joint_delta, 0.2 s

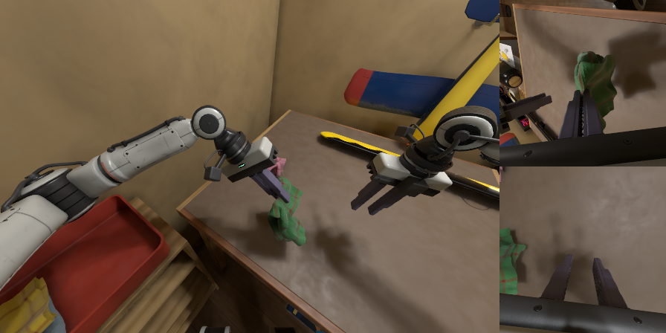R joints 100 74 -102 116 -84 80 56, 399 -316 906, 4 13 -99, -25 -96 -14, 37. L joints 68 23 -66 99 95 -73 -125, 400 -86 948, -17 -64 -75, 19 72 -67, 3. Torso joints 339. Base. Head 0 45. Camera 151 0 1311, 71 0 -71, 0 -100 0

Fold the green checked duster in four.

L500500500500500500499497 E501500
